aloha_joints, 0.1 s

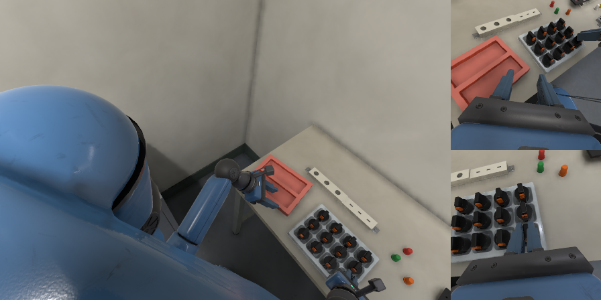R joints -17 -31 122 -27 -56 -139, 388 -208 831, 67 -19 -72, -27 -96 0, 12. L joints 7 -12 120 42 -85 120, 438 108 897, 39 -62 -68, -85 -53 0, 49. Torso joints 686. Base. Camera 88 46 1603, 47 37 -80, 62 -78 0
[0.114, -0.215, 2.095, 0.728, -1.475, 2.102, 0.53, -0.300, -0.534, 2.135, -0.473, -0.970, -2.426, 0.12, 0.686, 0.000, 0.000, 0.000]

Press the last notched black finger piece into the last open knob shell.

[0.114, -0.214, 2.095, 0.728, -1.475, 2.102, 0.53, -0.302, -0.534, 2.123, -0.477, -0.961, -2.417, 0.00, 0.686, 0.000, 0.000, 0.000]
